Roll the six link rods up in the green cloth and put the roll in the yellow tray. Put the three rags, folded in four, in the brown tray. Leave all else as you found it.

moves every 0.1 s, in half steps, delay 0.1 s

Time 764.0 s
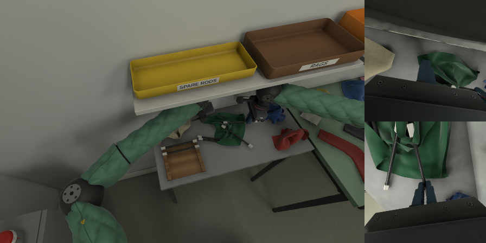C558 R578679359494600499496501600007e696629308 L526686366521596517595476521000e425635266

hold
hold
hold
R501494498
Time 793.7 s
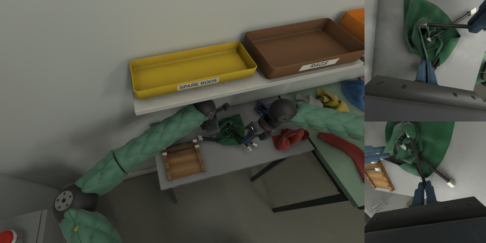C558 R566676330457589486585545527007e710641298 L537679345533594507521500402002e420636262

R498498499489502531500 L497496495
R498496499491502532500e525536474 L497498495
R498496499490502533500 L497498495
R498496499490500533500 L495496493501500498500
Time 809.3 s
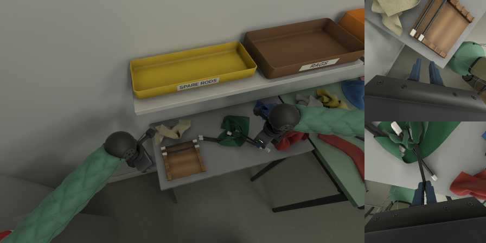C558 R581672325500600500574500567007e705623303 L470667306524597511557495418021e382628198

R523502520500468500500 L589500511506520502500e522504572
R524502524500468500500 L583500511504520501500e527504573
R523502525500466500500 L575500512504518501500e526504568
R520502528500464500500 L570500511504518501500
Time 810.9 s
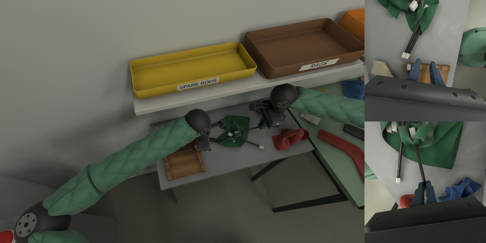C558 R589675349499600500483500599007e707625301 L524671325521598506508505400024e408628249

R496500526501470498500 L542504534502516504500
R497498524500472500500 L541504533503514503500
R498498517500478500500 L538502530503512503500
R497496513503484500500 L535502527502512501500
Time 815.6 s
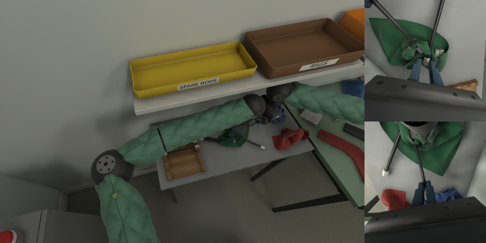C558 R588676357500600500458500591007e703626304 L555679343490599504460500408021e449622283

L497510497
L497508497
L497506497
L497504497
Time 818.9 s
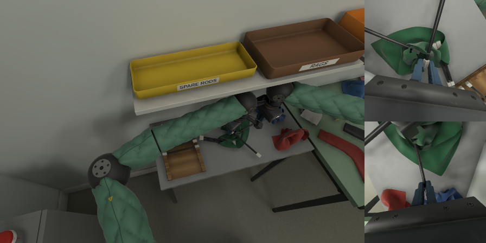C558 R588676357500600500458500591007e703626304 L554678345500600500423500437015e445624281

L496496507500526500500
L496496507500524500500
L496496505500520500500
L496496502500514500500
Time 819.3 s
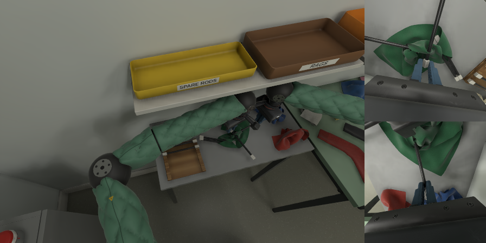C558 R588676357500600500458500591007e703626304 L554678347500600500411500454015e446625281

L496498502500510500500
L494496500
L494496498
L491496495
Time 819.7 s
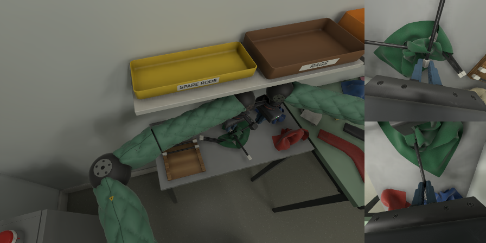C558 R588676356500600500458500591007e703626304 L553678348500600500409499459015e446625281

L490498494
L488496492
L488496492
L490496494
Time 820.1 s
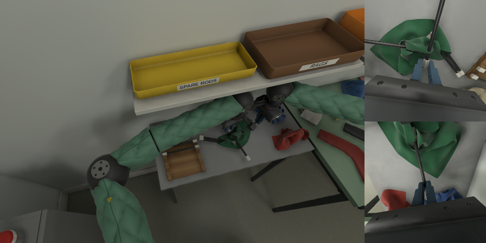C558 R588676356499600500457500591007e703626304 L551678347500600500409500459015e444625280

L491496495
hold
hold
hold
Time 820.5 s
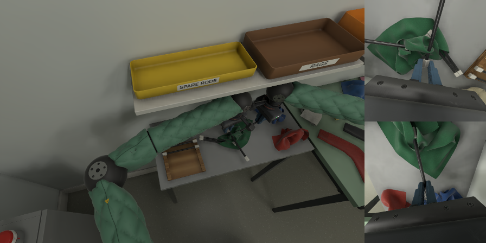C558 R588676356499600500457500591007e703626304 L550678346500600500409500459015e443625279

hold
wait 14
L495498496
L493498496
L490496494
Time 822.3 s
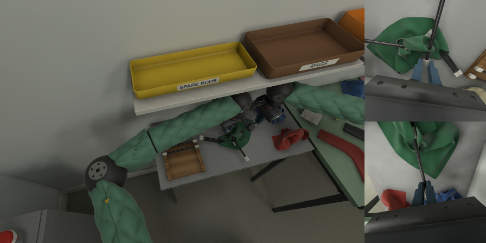C558 R588676356499600500457500590007e703626304 L550678346500600500409500459015e443625279

L488496492
L489496491
L489496491
L489496491
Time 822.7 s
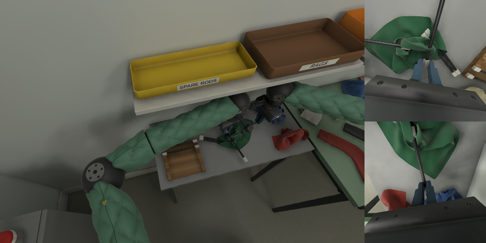C558 R588676356499600500457500590007e703626304 L548678345500600500409500459015e441626278

L489496491
L491496492
L491496492
L492496493
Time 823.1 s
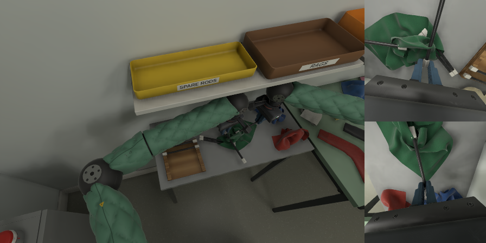C558 R588676356499600500457500590007e703626304 L546678344500600500409500459015e439626277

L492498493
hold
L497496497
hold
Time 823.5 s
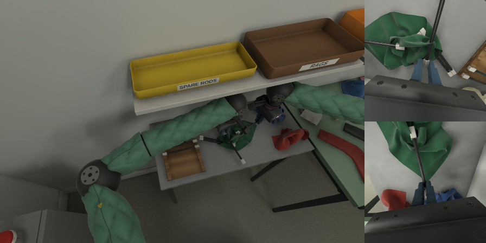C558 R588676356499600500457500590007e703626304 L546678343500600500409500458015e438626277

hold
hold
hold
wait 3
R500496497505500504500
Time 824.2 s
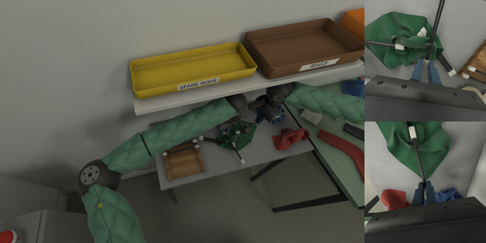C558 R588676357500600500457500591007e703626304 L546678343499600500409499459015e439626277

R501494496509502508500
R501492496512502513500
R501490496514502515500
R502492494512502513500 L498496499503500497500
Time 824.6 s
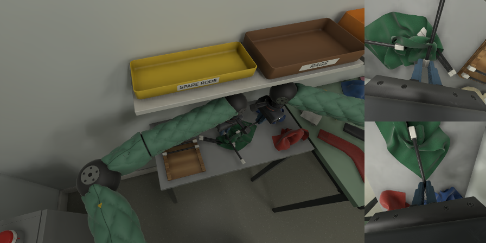C558 R589675356495600505458493591007e707627301 L546678343500600500409499459015e439626277

R502492491508504512500 L498496499504500493500
R504492490503504508500 L498496499506500487500e485516490
R505490485500504506500 L500494497509500481500
R504490483499504504500 L498492499510500477500
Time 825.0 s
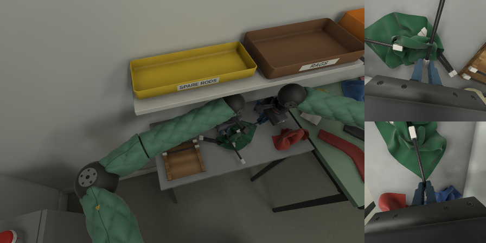C558 R590674355487598512462484591007e712628298 L546678343504600502409505459015e436627275

R506490481499504504500 L498492499512500474500
R507490480499506504500 L500490497514500472500
R507488477500506503500 L500488497514500472500
R508488475500506503500 L500488497512500471500
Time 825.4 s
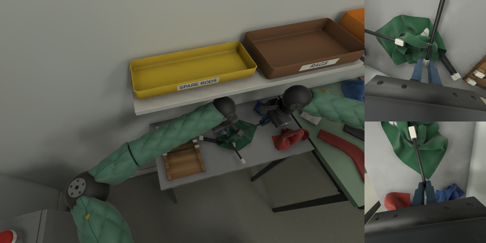C558 R591673351483598512466483593007e716628294 L546676343524596512412527460015e426635267

R508488475500506503500e513496491 L501488498511500472500
R509490474499506504500 L501488498512500474500e474536472
R508488475499508504500 L500486500512500474500e475534471
R507486474500506503500e508504497 L500480500514500472500e475538468
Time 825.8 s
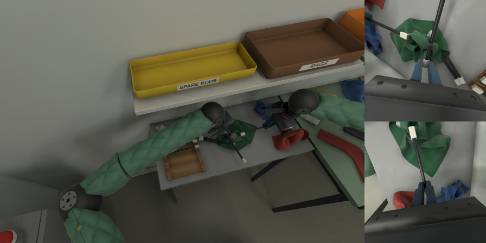C558 R593671346481597512470483594007e720626291 L546674344542589520419546463015e419641260

R507490474499506502500 L500482497512500471500e473544466
R505492476499506502500 L498480499513500469500
R506490478500506503500 L500478500513502469500
R504490480500506503500 L501476498513502469500
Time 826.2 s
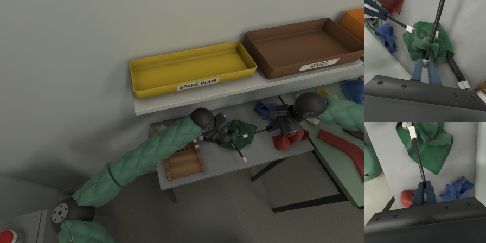C558 R594669342481597513475483595007e722627289 L546671344557578526429563468015e415647255

R504492483 L501478498512500474500
R503492484499504502500 L500480497511500475500
R503494487 L500482497510500477500
L498482499509500481500
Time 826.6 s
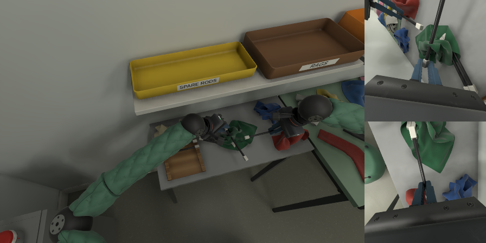C558 R596668338479597513479482596007e725627287 L547667344572561532444579475015e411657247

R500496497 L498488499507500485500
L498490499
hold
L500496497
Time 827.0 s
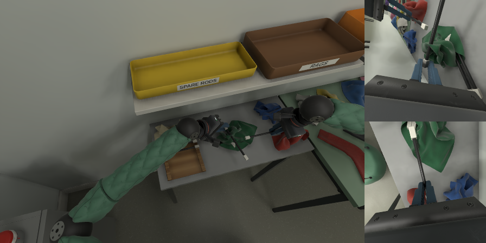C558 R596668338479597513479482596007e725627287 L546665344577553535451585478015e410660245

hold
hold
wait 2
R512500505
R525502511
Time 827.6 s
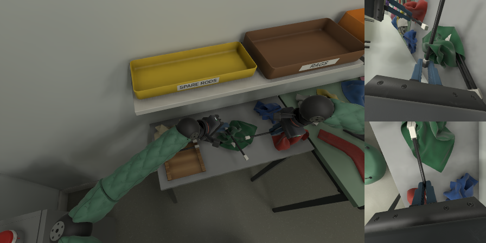C558 R596668338479597513479482596007e725627287 L546665344577553535451585478015e410660245

R537506519
R541506523
R544508525e519502482
R547508525
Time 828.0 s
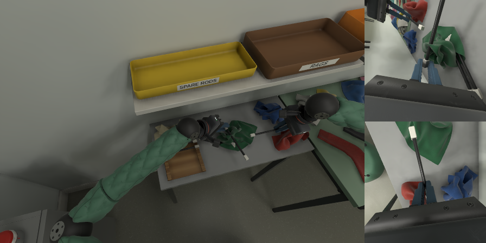C558 R605670343479597513479483596007e730628282 L546665344577553535451585478015e410660245

R544508525
R539508523
R533508523
R529508522497498500500
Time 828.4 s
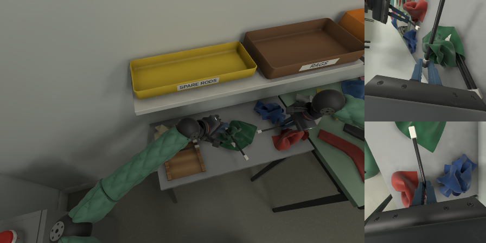C558 R614673349479597513479483596007e734629277 L546665344577553535451585478015e410660245

R527510521493494499500
R527510521490492499500
R524510518489490498500
R524510518486490498500
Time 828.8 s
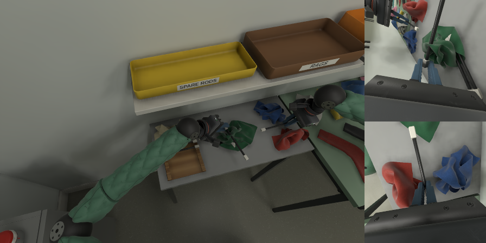C558 R620675353479598505474489596007e734630277 L546665344577553535451585478015e410660245

R521510516486490498500
R517508514487490500500
R514506512490492499500
R511502509493494499500
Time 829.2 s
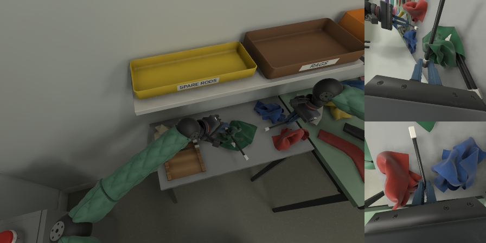C558 R624678357479598495467498594007e732631279 L546665344577553535451585478015e410660245

R507500504
Re492496509
hold
hold
